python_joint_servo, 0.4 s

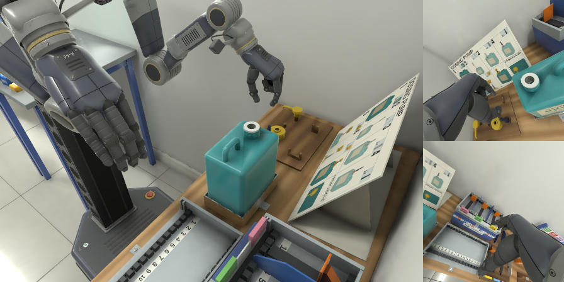R joints -24 52 21 105 -22 -116 -11, 517 -152 397, 0 0 -100, 100 0 0, 96, tips 15 -12 123, 21 106 124, 4 106 125, -13 107 122, -28 104 102. L joints 7 19 2 108 -4 -89 4, 502 274 232, 2 0 -100, -97 -26 -2, 15, tips 15 -26 124, 15 -68 126, 7 -43 72, -10 -40 62, -22 -40 56. Torso joints 692. Base. Camera 878 -307 694, -53 53 -66, 74 67 -5
right.servo_j([-0.423, 0.915, 0.359, 1.841, -0.383, -2.016, -0.191])
right.gripper.move(0.096)
right.move_thumb(0.015, -0.012, 0.123)
right.move_index(0.021, 0.106, 0.124)
right.move_middle(0.004, 0.106, 0.125)
right.move_ring(-0.013, 0.107, 0.122)
right.move_little(-0.028, 0.104, 0.102)
left.servo_j([0.129, 0.328, 0.033, 1.888, -0.066, -1.549, 0.073])
left.gripper.move(0.015)
left.move_thumb(0.015, -0.026, 0.124)
left.move_index(0.015, -0.068, 0.126)
left.move_middle(0.007, -0.043, 0.072)
left.move_ring(-0.010, -0.040, 0.062)
left.move_little(-0.022, -0.040, 0.056)
torso.move(0.692)
base.move(0.000, 0.000, 0.000)

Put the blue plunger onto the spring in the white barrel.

right.servo_j([-0.422, 0.915, 0.359, 1.840, -0.383, -2.015, -0.191])
left.servo_j([0.273, 0.211, 0.127, 1.793, 0.067, -1.358, -0.141])
left.move_thumb(0.014, -0.026, 0.125)
left.move_middle(0.007, -0.043, 0.074)
left.move_ring(-0.010, -0.040, 0.066)
left.move_little(-0.021, -0.039, 0.059)
